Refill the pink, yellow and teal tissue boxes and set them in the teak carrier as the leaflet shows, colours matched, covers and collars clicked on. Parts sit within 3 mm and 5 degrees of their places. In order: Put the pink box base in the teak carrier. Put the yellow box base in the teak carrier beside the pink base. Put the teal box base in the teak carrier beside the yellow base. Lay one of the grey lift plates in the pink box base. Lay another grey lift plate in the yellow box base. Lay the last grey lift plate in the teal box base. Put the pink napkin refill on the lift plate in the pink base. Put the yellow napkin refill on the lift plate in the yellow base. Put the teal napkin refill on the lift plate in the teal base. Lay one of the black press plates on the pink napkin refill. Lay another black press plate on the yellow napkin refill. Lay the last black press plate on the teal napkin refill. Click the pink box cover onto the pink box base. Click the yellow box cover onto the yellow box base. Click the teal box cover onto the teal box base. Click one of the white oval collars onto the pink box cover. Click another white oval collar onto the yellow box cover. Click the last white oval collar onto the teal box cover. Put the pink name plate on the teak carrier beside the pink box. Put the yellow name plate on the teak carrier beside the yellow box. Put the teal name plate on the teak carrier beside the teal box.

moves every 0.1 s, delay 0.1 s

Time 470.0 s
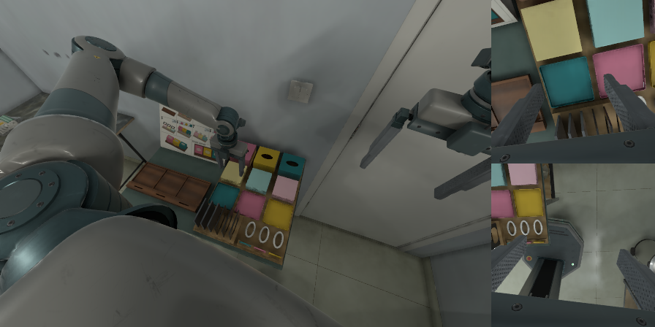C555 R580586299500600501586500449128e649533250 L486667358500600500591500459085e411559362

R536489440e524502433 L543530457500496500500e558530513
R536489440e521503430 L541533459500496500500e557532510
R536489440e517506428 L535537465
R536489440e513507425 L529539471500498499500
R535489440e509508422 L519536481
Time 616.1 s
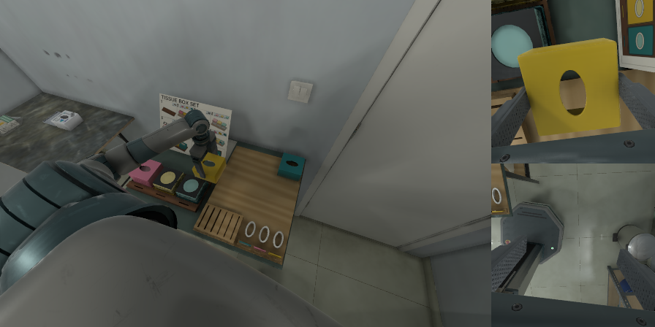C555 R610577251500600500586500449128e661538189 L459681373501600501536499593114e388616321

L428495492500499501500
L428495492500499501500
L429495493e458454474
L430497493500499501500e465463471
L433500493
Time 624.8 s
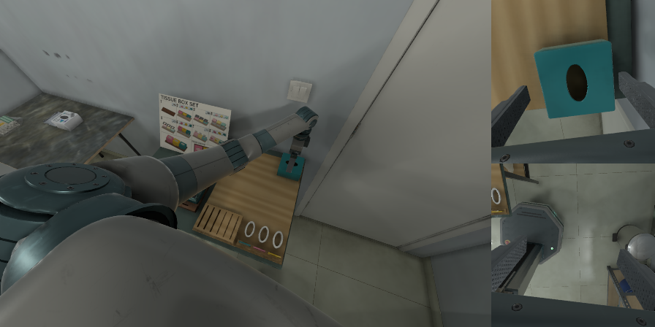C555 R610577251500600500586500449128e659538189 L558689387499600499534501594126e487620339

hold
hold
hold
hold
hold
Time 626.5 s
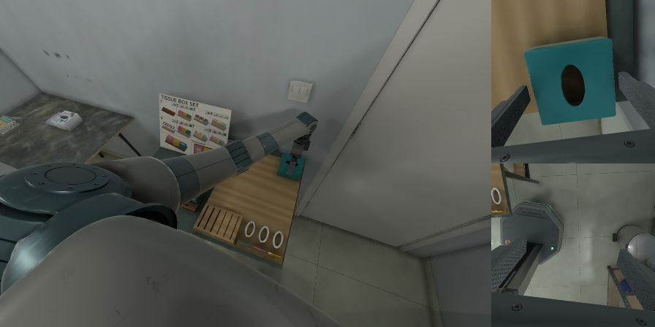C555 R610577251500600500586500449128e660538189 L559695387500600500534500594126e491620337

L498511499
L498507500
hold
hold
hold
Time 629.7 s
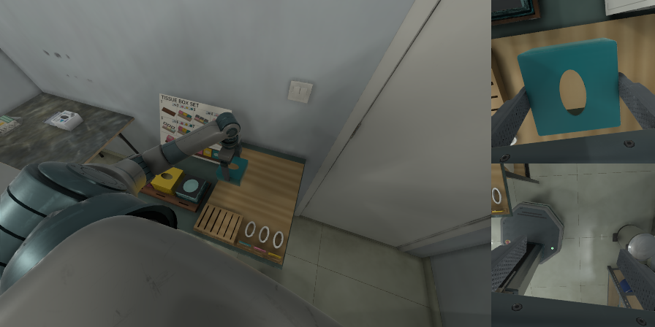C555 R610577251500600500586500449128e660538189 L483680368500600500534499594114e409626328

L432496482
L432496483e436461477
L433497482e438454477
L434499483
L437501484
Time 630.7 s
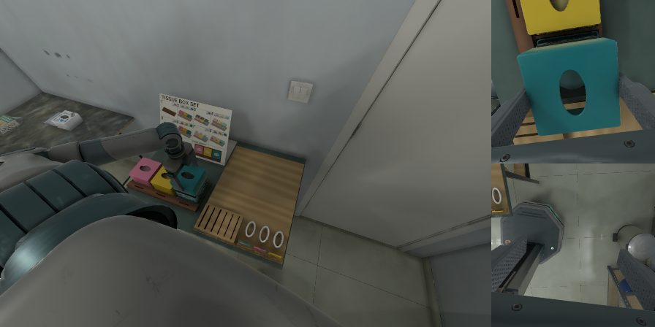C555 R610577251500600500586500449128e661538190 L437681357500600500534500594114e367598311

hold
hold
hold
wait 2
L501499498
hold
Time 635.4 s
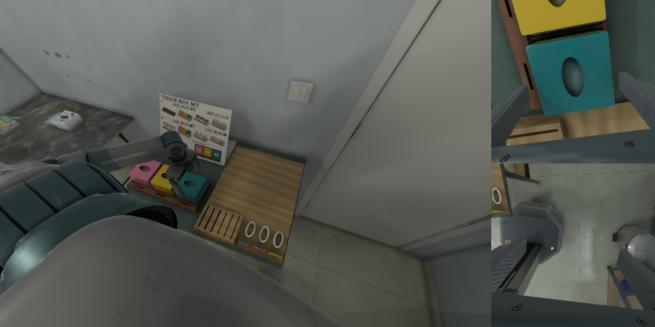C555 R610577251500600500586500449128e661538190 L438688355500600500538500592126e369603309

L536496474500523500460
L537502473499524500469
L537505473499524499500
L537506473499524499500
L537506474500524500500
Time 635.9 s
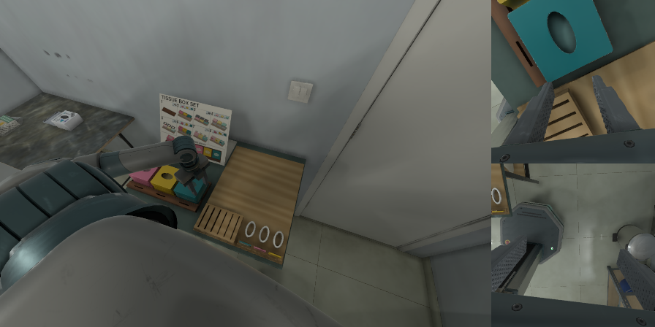C555 R610577251500600500586500449128e661538190 L452686345500600500565500576055e375609312

L537506474500524500500
L537507474500524500500
L536507474500523500500
L536507474500523499500
L537506473500523499500
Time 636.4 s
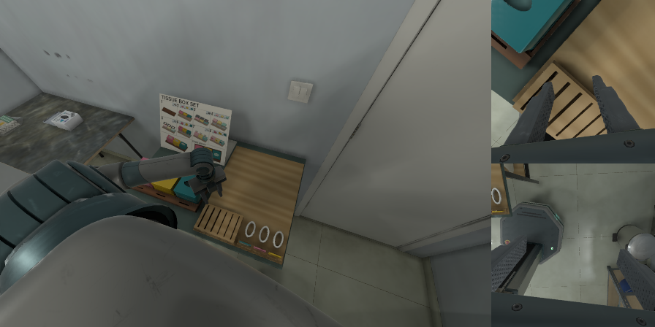C555 R610577251500600500586500449128e660538190 L467689335499600500587500550055e385620314

L536507473500524500500
L537507474500524500500
L536507474500524500500e535521508
L537506474500524500500e535519508
L536506474500524500500
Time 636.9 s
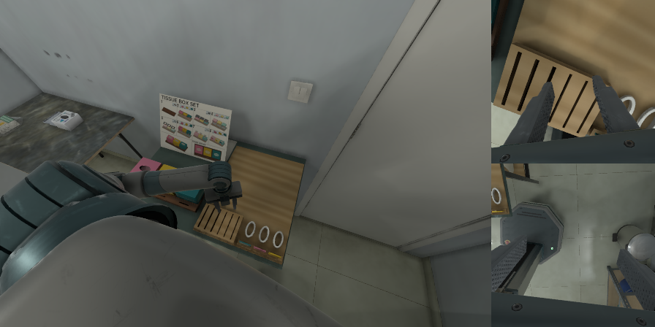C555 R610577251500600500586500449128e660538190 L482692325500600500598500519055e398630315

L537507474499524500500
L536508474499524500500
L536510474500524500500
L535511474500523499500
L529514479500519499500
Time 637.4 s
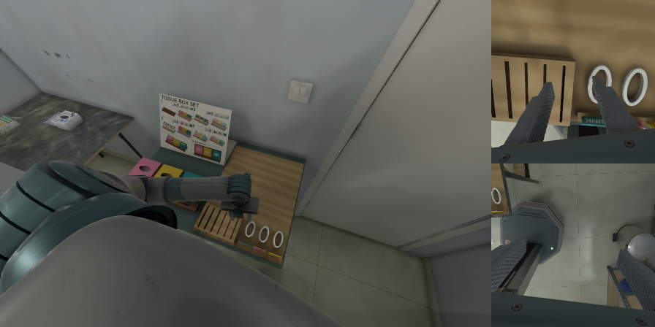C555 R610577251500600500586500449128e660538190 L497695315499600500599501485055e413637317

L521514484500514499500
L511511491
L505506495
L501502498500501500500
hold
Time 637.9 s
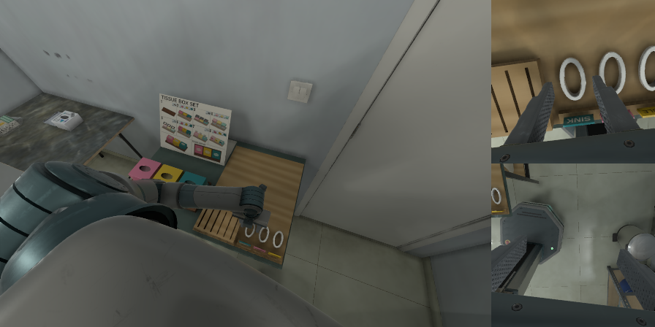C555 R610577251500600500586500449128e660538190 L506700309500600500594500466055e422641317

L499499500
hold
L499502500
L498508500
L498513500
L498515500
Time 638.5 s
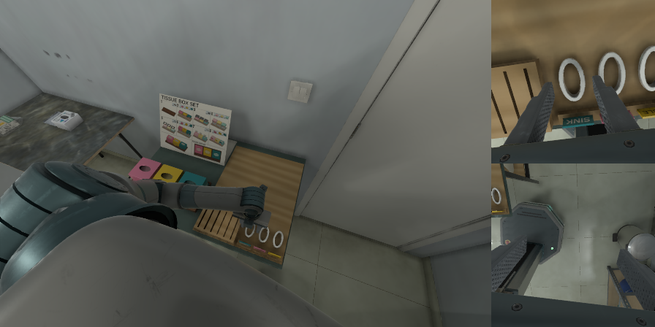C555 R610577251500600500586500449128e660538190 L506701309500600500594500466055e422641316

L499514500
L499512499
L499509499
L499506499
hold
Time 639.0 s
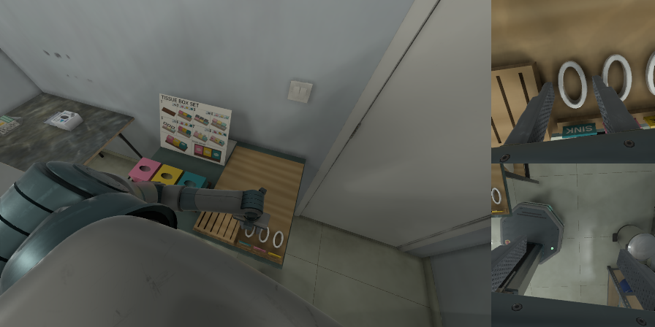C555 R610577251500600500586500449128e660538190 L506706309500600500594501466055e422642315

hold
hold
L499500500500500500473
hold
hold
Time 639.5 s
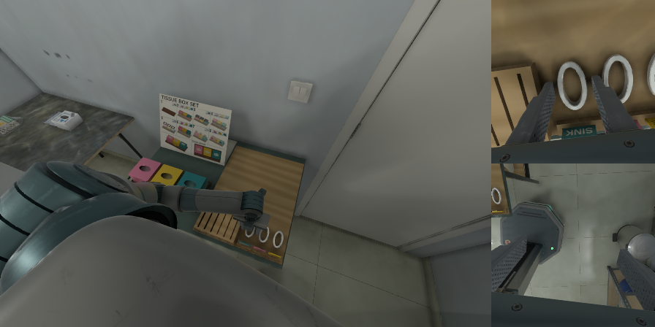C555 R610577251500600500586500449128e660538190 L506708309500600500594500466053e421642315

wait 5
L498500500
hold
hold
hold
L498491500
L498480500
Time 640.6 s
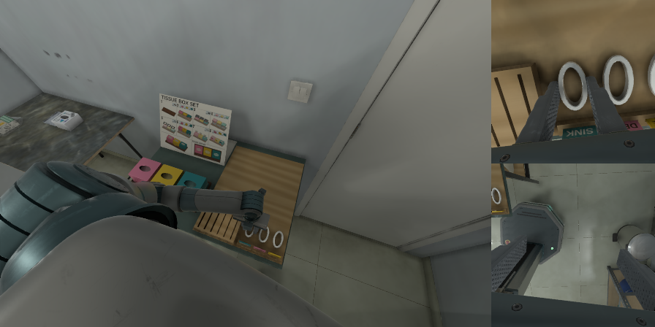C555 R610577251500600500586500449128e660538190 L506708309500600500594500466039e421642315

L496467502500501500500e499492513
L491459504500503500500e496488518
L479457510500507500500
L467460516499511500500
L455470523499515500500
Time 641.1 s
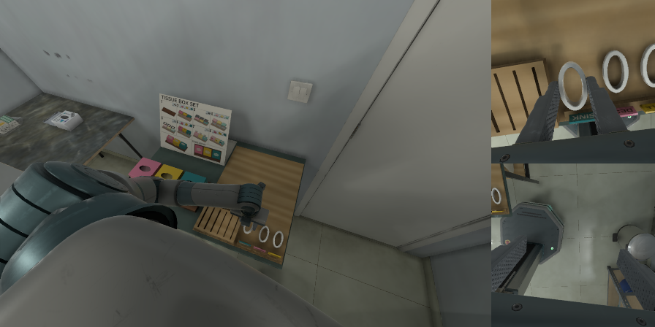C555 R610577251500600500586500449128e660538190 L503696310500600501593500463039e419639319

L446480528499518500500
L440489531500520500500
L438493532500521500500
L438496532500521500500
L439496532500521500500
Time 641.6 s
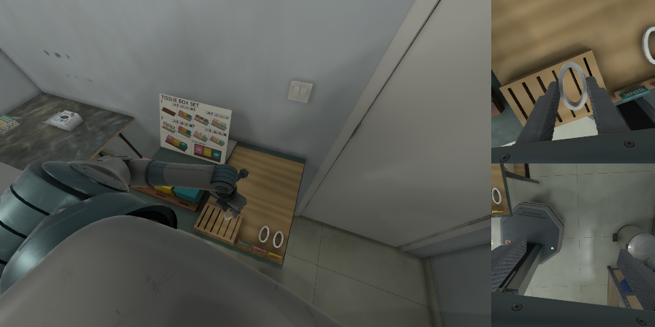C555 R610577251500600500586500449128e660538189 L483688321500600500581500442039e398621327

L439496533500521500500
L438496533500521500500
L438496533500521500500
L438496532501521500500
L438496532501521500500
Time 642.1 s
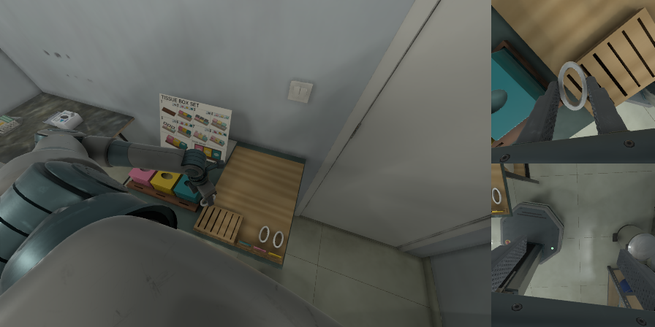C555 R610577251500600500586500449128e661538189 L458686334500600499560499420039e377595328

L438496532501521500500
L438496532500521500500
L439496533500521500500
L439496533500521500500
L439496532501521500500
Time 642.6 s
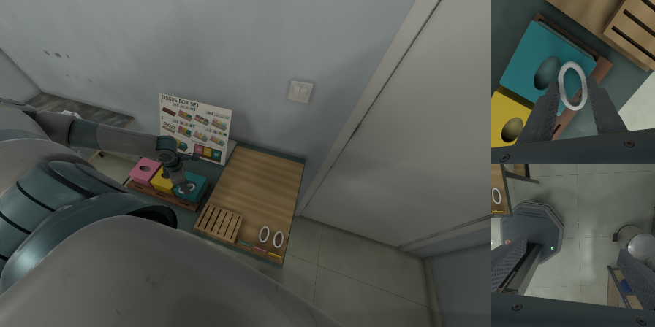C555 R610577251500600500586500449128e661538190 L436686346500600500537500407039e366571326

L438496532501521500500
L438496532501521500500
L439495533501521500500
L439495532500521501500
L439496532501521501500
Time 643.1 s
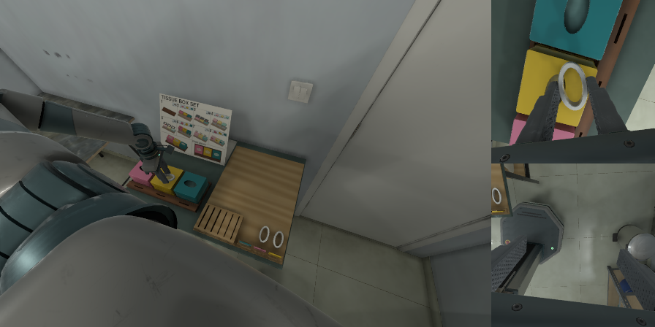C555 R610577251500600500586500449128e661538189 L409684361501600500505500400039e363556323

L439497532500521501500
L439498532501521500500
L442501530501521500500
L454505523501517500500
L468509516501512501500
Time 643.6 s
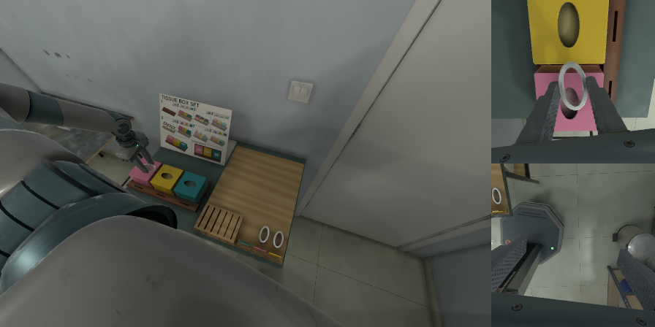C555 R610577251500600500586500449128e661538189 L384684374501600500477500403039e362552322

L483507508
hold
hold
hold
L500499498
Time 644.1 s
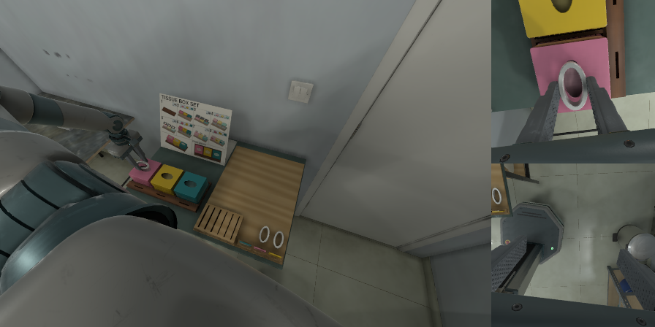C555 R610577251500600500586500449128e661538189 L376686378500600500467500406039e363555323

hold
hold
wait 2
L502498499
hold
hold
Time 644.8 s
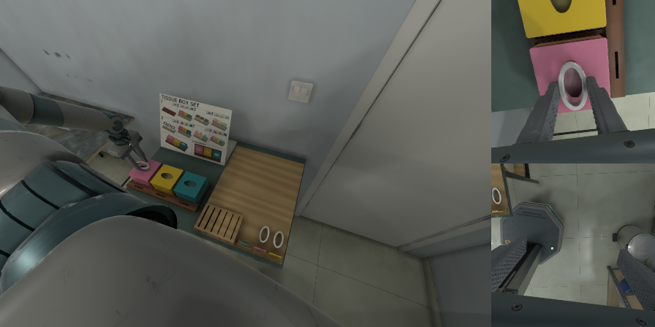C555 R610577251500600500586500449128e661538189 L376686378500600500467500406039e363555323

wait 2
L500503499
L499507499500499500500
L499509499
L499509499500499500500
L500507499
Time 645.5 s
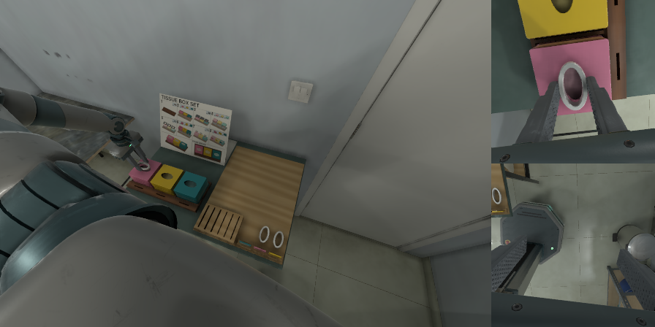C555 R610577251500600500586500449128e661538189 L376688379500600500467500406039e363557323

L500506498
L500504498
L500503498
L500504499
L500505499
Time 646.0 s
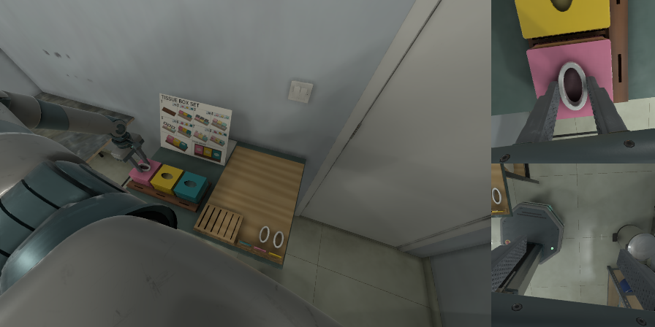C555 R610577251500600500586500449128e661538189 L376691378500600500468500405039e363560323

L500506499
L500505498
L500507498
L500509498
hold
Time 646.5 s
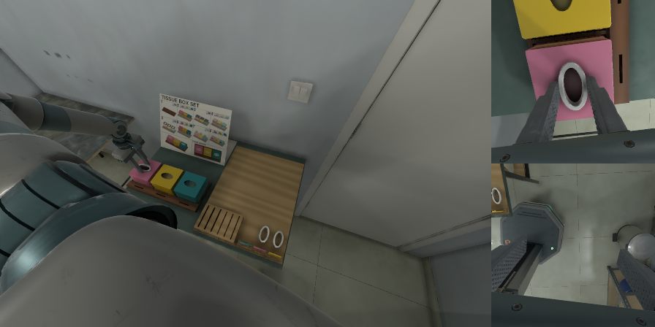C555 R610577252500600500586500449128e661538190 L376692379500600500468500405039e363561324

L500510498
hold
L500509498
L500506498
L500503498
L500501499
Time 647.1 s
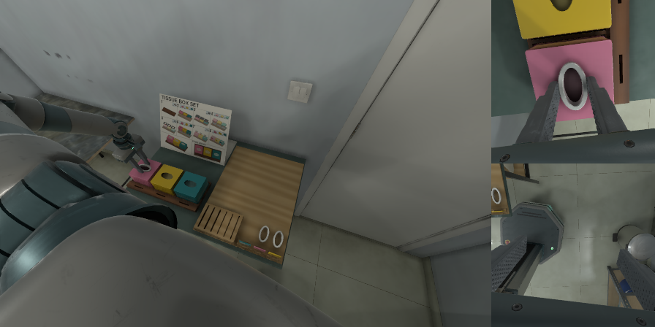C555 R610577252500600500586500449128e660538190 L376693379499600500468500405039e363562324

L500499499
hold
L500499499500500500513
hold
hold
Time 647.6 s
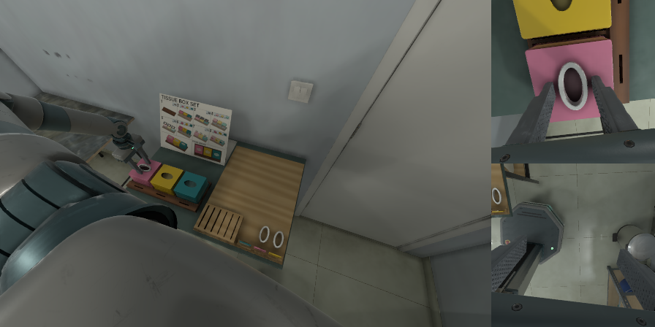C555 R610577251500600500586500449128e661538190 L376692378500600500468500405052e364561324

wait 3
L502490498500499500500
L506481496500498500503
L519475489500494500500
L534475481500490500500
L549483473500485499500
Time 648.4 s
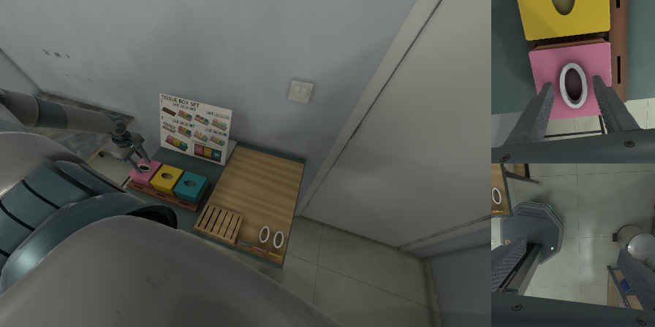C555 R610577251500600500586500449128e661538189 L377689378500600500469500405055e363557323

L557491469500483499500
L561499466500481499500
L563503466500481500500
L564505466500480500500
L564505466500480500500
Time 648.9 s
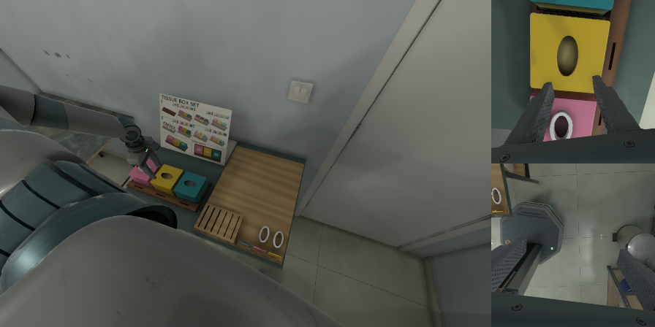C555 R610577251500600500586500449128e661538190 L399685366500600500492500400055e363554323

L564505466500480499500
L564505466500480499500
L563505466500480499500
L563505466500480500500e515547508
L563505466500480500500e519550509
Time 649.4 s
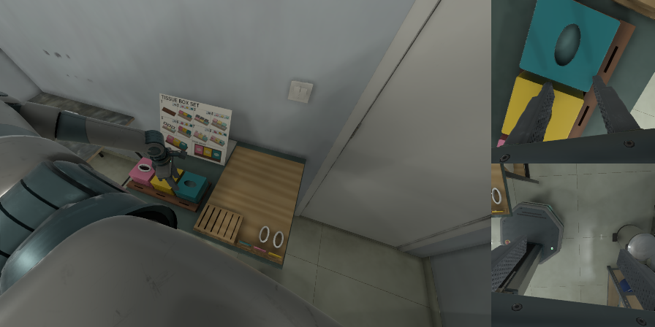C555 R610577251500600500586500449128e661538190 L425687353500600500520500402055e365567325

L564505466500481500500
L564505466500481500500
L563506466500481500500
L563506466500480500500
L563505466500480499500
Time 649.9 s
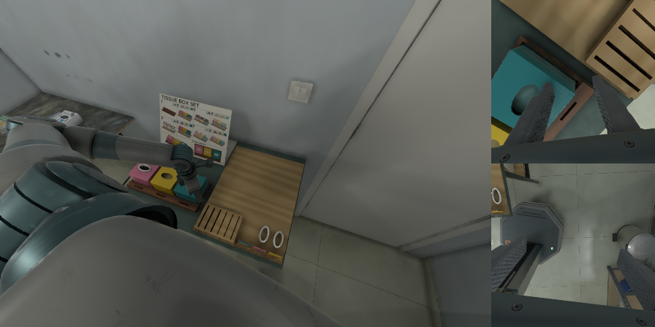C555 R610577251500600500586500449128e661538190 L451690339499600500546500411055e374589328

L563505466500480499500
L563505466500481499500
L563505466500481500500
L563505466500481500500
L563505466500481500500
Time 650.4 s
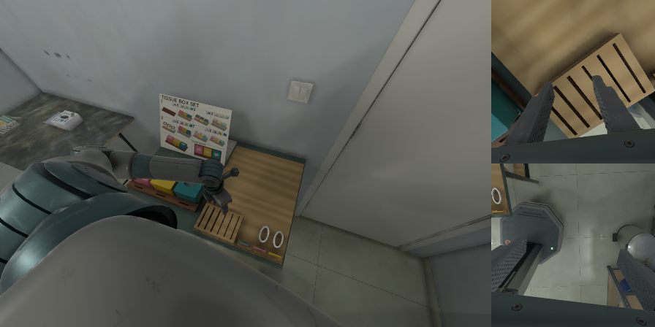C555 R610577251500600500586500449128e661538190 L474692328500600500566500425055e392615327

L563506466500481500500e566552487
L563506466500481500500
L563506467500481500500
L562507467500481500500
L558510468500482500500
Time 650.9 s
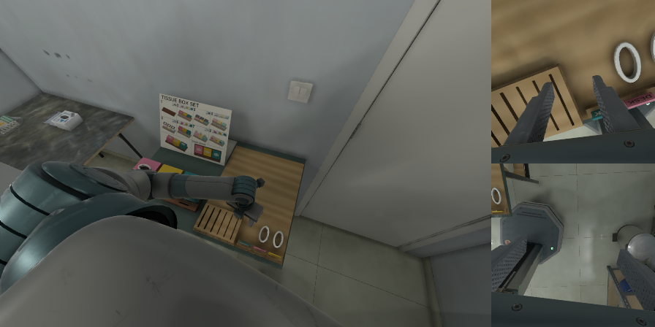C555 R610577251500600500586500449128e660538190 L502695313500600500586500448055e418637321

L545512474500485499500
L531513482500490499500
L515510491
hold
hold
